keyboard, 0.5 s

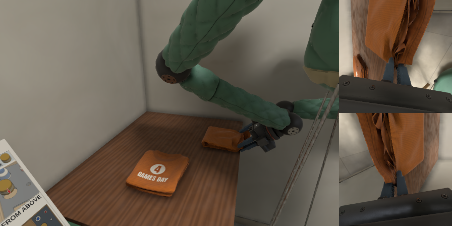R 346 478 888, -72 64 27, -60 -77 22, 8. L 296 479 755, -72 64 26, 60 77 -22, 9. Base. Camera 501, -1 38 93, 100 4 0

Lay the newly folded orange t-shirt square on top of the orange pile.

R> a3 r13 w1 k1 x4 L> a4 r13 w1 x1
